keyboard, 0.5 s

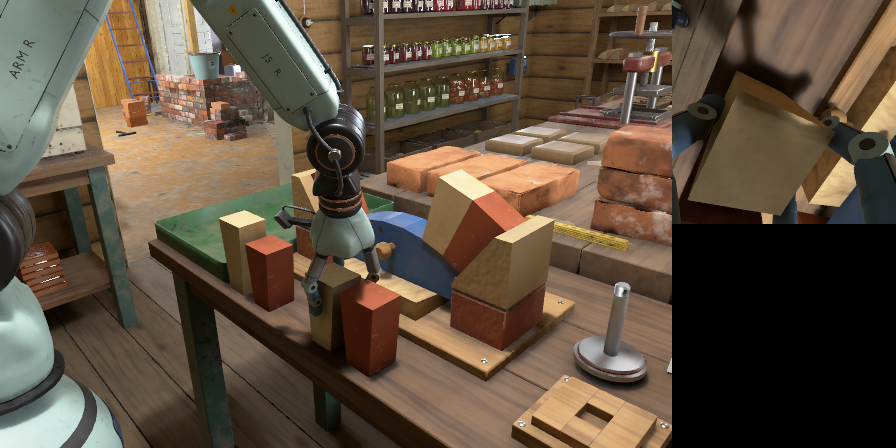R -3 390 703, 1 98 21, 75 -15 64, 51, tips 0 -58 148, 18 12 148, -18 11 148. Base. Camera 454, -2 37 93, 100 4 0

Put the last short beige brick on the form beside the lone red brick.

> x18 thumb 0 24 -6 index -6 -4 -2 middle 8 -9 -4
